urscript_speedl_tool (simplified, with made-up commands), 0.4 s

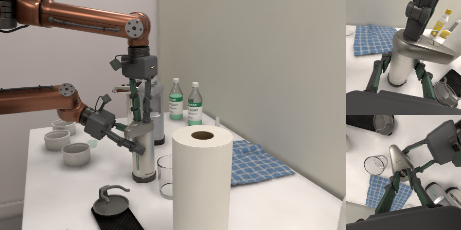R -98 312 943, 1 100 1, -84 0 54, 25. L -100 411 945, 89 41 -19, -21 0 -98, 68. Camera 531, 0 32 95, 100 1 0

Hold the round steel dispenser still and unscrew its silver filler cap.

right: speedl(in_tool([-0.003, 0.000, -0.008, 0.00, 0.01, -1.91]), a=5)
right: rq_move(210)
left: speedl(in_tool([0.000, 0.000, 0.000, 0.00, 0.00, 0.00]), a=5)
left: rq_move(146)
